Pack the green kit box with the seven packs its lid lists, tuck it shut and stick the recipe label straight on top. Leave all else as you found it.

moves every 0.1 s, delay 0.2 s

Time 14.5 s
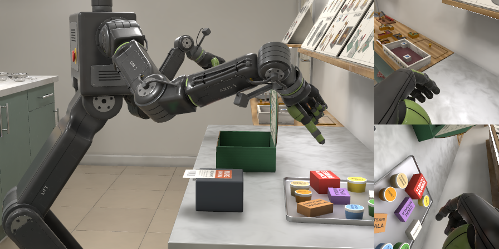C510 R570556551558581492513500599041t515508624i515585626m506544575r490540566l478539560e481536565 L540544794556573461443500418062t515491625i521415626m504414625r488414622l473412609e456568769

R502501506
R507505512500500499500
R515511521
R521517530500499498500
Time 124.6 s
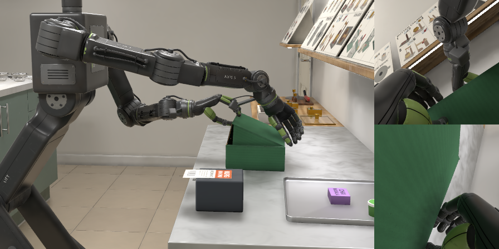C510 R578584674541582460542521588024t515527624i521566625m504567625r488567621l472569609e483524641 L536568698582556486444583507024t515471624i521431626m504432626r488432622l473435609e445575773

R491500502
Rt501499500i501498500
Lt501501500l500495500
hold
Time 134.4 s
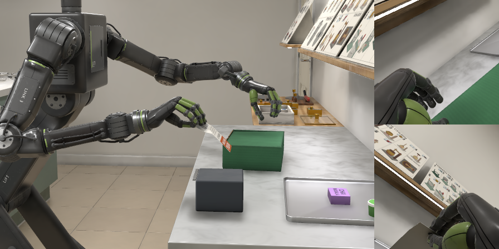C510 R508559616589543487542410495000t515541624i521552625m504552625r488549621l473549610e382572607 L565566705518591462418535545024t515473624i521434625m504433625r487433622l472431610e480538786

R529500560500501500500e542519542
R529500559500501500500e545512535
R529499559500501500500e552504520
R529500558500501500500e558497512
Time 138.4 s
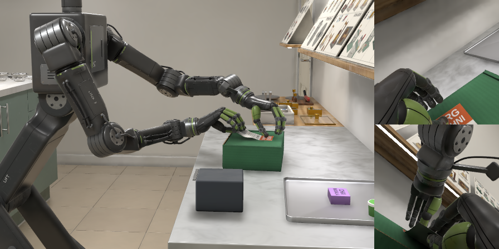C510 R541577690588543480542410492000t515541624i521552626m504552625r488549621l473549610e440576641 L565577683522590463415536538022t515470624i521434625m504433625r487433622l472431610e483546767

Lt499506502
Lt498507502
Rt500508497i499495498 Lt498508502
Rt500503499i500498499m500499499 L499509500t498509502
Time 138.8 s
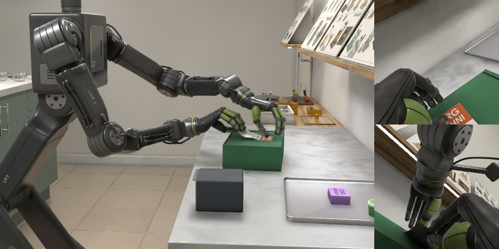C510 R542577690588543480542410492000t515541624i521552626m504552625r488549621l473549610e440576641 L565577683522590463415536538020t516468623i521434625m504433625r487433622l472431610e483546767

Rt500499500i500501500m500501500r500501500l500501500 Lt498510502
Rt500497500i500503500m500504500r500504500l500504500 Lt498511502
Rt500495500i500506500m500505500r500506500l499505500 Lt498512502
Rt500490500i500511500m500508500r500511500l499513500
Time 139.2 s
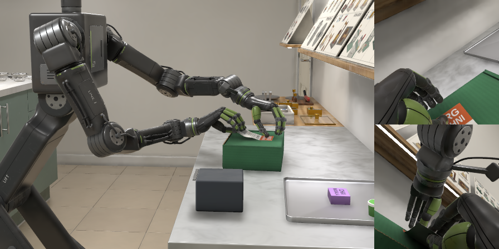C510 R542577690588543480542410492000t515540624i521553626m504553625r488550621l473549610e440576641 L565577683522590463415536538020t516468623i521434625m504433625r487433622l472431610e483546767

Rt500490500i500508500l499512500 Lt497513502
Rt499491500r500507501l500509500 Lt497514503
Rt499494500l500504500 Lt497514503
R498498500 Lt497515503
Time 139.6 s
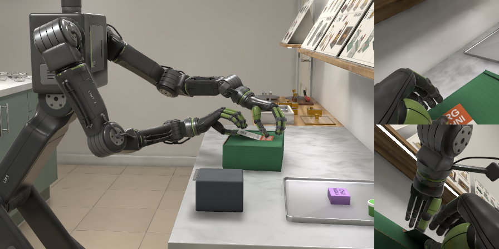C510 R542577690588543480542410492016t516530624i521562626m504561625r488560621l472562610e440576641 L566577683522590463415536538021t516469623i521434625m504433625r487433622l472431610e483546767

R496498500 Lt497515502
R495498500t499500500 Lt497516502
R494498500t498502500i500499500
R494498501t498503500
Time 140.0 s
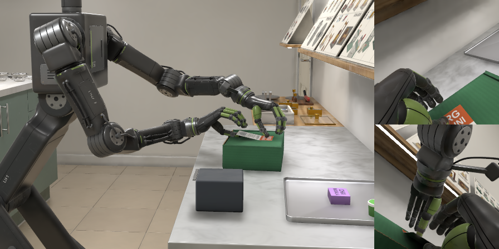C510 R541576690588543480542410492021t516526624i521562626m504561625r488562622l472564610e440576641 L566576682522590462415536538022t515470624i521434625m504433625r487433622l472431610e483546767

R493498501t498503500 Lt497516501
R493497501t498503500
R493497501t498503499 Lt496516501
R494498501t498503499
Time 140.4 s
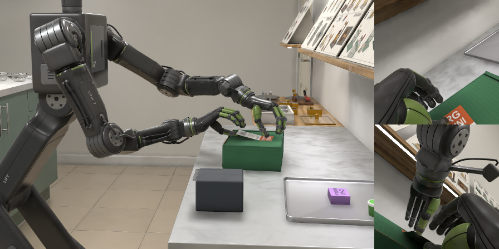C510 R540576690588543480542410492019t515528625i521562626m504561625r488562622l472564610e439576641 L566576682522590462415536538024t515472624i521434625m504433625r487433622l472431610e483546767

R494498501
Rt501502500
hold
hold
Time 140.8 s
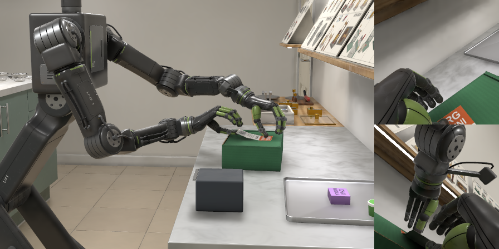C510 R538576691588543480542410492016t513531624i521561626m504561625r488562622l472564610e438577641 L566576682522590462415536538025t515473624i521434625m504433625r487433622l472431610e483546767

Rt501500500 Lt498514502
hold
hold
R501500500
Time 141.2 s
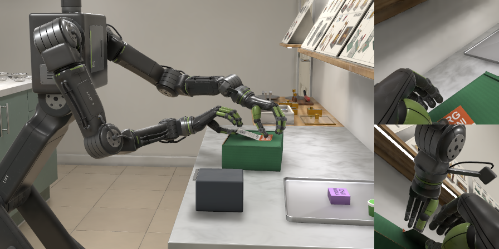C510 R538576691588543480542410492014t515532624i521561626m504561625r488562622l472564610e438577641 L566576682522590462415536538025t515473624i521434625m504433625r487433622l472431610e483546767

Lt498513501
hold
hold
R493498500
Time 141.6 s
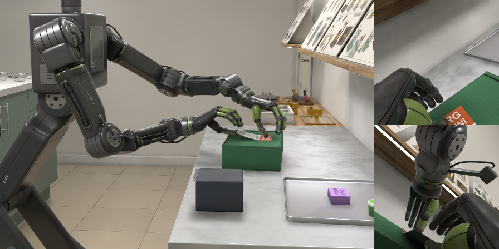C510 R538576691588543480542410492015t515532624i521561626m504561625r488562622l472564610e438577641 L566576682522590462415536538025t515473625i521434625m504433625r487433622l472431610e483546767

R485498502
R478499504500500501500
R475500505501500502500
R476508505501500506500e485505501
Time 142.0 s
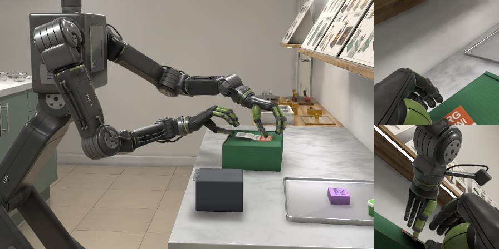C510 R535576691588543480542410492015t515532624i521561626m504561625r488562622l472564610e436577641 L566576682522590463415536538025t515473624i521434625m504433625r487433622l472431610e483546767

R481516506502500510500 Lt497512502
R485521507503500511500
R489522506503500511500
R497520502501500508500
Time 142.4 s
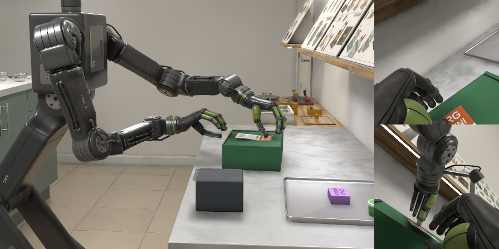C510 R525581694583553482552415490015t515532624i521561626m504561625r488562622l472564610e429580641 L565576682522590463415536538025t515473624i521434625m504433625r487433622l472431610e483546767

R504516499 Lt498512501
R507512498500500501500
R507508498
hold
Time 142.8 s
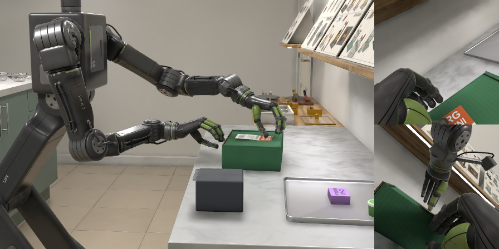C510 R524589695578560482559420489015t515532624i521561626m504561625r488562622l472564610e426580644 L565576683522590463415536538024t515473625i521434625m504433625r487433622l472431610e483546767

hold
hold
L496510501
L491508502
L487507503
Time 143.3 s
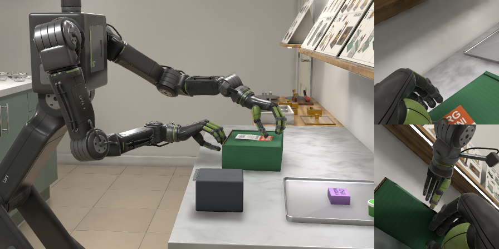C510 R525591695578560482559420489015t515532624i521561626m504561625r488562622l472564610e427580644 L565576683522590463415536538024t515473624i521434625m504433625r487433622l472431610e483546767

L484505504
L481505504
L482504504t499514501
L483504503t499514501
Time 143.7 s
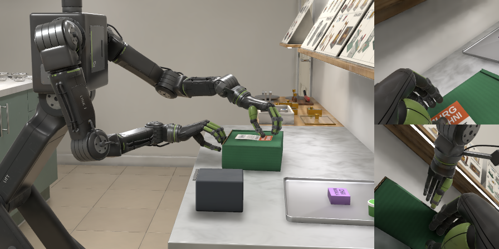C510 R525591695578561482559420488015t515532624i521561626m504561625r488562622l472564610e427580644 L562577683522590463415536537022t514471624i521434625m504433625r487433622l472431610e481548769

L483504503t500514501
L482504503t500513502
L482504503
L483504503t500510502
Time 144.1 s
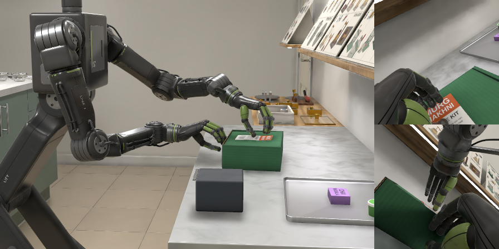C510 R525591695578560482559420489015t515532624i521561626m504561625r488562622l472564610e427580644 L556576685522590463415536537025t514473624i521434625m504433625r487433622l472431610e478551773

L483504503t500508501
L484504503t500508501
L486504502t500507501
L490503502t500506501
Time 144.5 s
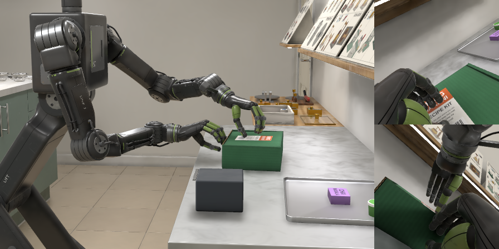C510 R525591695578560482559420489015t515532624i521561626m504561625r488562622l472564610e427580644 L549576686522590463415536537027t515476625i521434625m504433625r487433622l472431610e474553777

L494503501
Lt500505501
hold
hold
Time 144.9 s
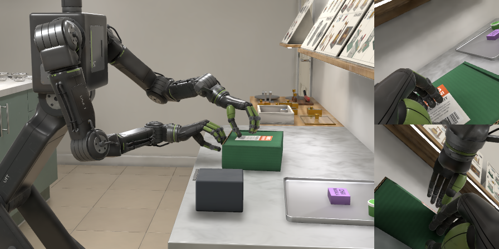C510 R525591695578560482559420489015t515532624i521561626m504561625r488562622l472564610e427580644 L545577687522590463414536537027t515475625i521434625m504433625r487433622l472431610e473554778

R493498498 L498496500t500505500
R485495495t500494500i500506499m500506500r500506500l500506500 L498488501t500511500i500494500m500494500r500494500l500494500
R479489487501500500500t500482500i500518499m500515500r500513500l500513501e486504483 L500477505t500520499i500482500m500484501r500482500l500482500
R476483478501499501500t500478500i500522500m500520500r500520500l501519500e484503475 L503471513500501500500t500513499m500484500
R479477467502498502500m500516500l500516499e482501466 L508472525500503500500t500506499m500488500
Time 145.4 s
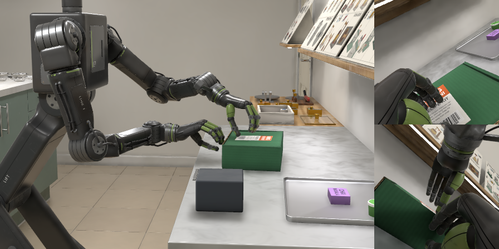C510 R522590694578561482560420489016t515531624i521562626m504562625r488563622l472565610e425581643 L545575687521591463414535537032t515480625i521433625m504432625r487432622l472430610e473553779

R483472459503498502500m500510500r500511500l500511499e483498460 L512477537501504500500
R484469454503498502500l500505499 L515478545501504501500
R484469454502498502500 L516477547500504501500
R486472459502498501500 L514479542500504500500
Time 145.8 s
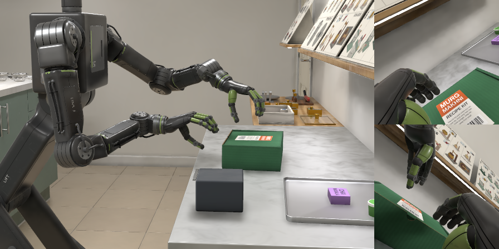C510 R514581681576563486562422487058t515510624i521584626m504582625r488583622l472585609e417581628 L548564698520591463416535541060t515491624i521416625m504416625r487415622l472413610e475545787

R489477467502498501500 L510483534500504500500
R492484478 L506488522
R495490487501500500500 L504493512
R498496494 L502496505
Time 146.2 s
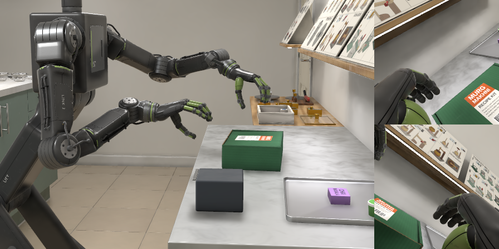C510 R508570666575565491564424487060t515509624i521584626m504584625r488585622l473587609e411577611 L554556714518591462418535545060t515491624i521416625m504416625r487415622l472413610e473535798

R499499497500500500500
R499499499 L498499499
hold
R499499500
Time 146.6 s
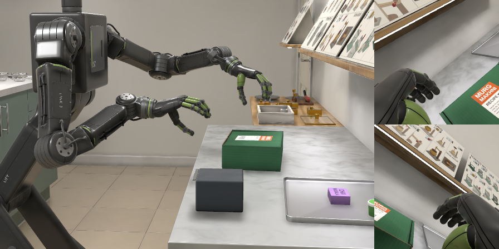C510 R507567661575566492565425487060t515509624i521584626m504584625r488585622l473587609e411576608 L556554719517591462418534546060t515491624i521416625m504416625r487415622l472413610e473533799

hold
hold
R498500500 L498499498
hold
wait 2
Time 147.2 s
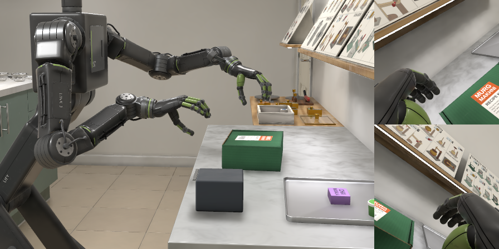C510 R506567661575566492565425487060t515509624i521584626m504584625r488585622l473587609e410576608 L556554719517591462418534546060t515491624i521416625m504416625r487415622l472413610e472533799

hold
hold
hold
L499499499
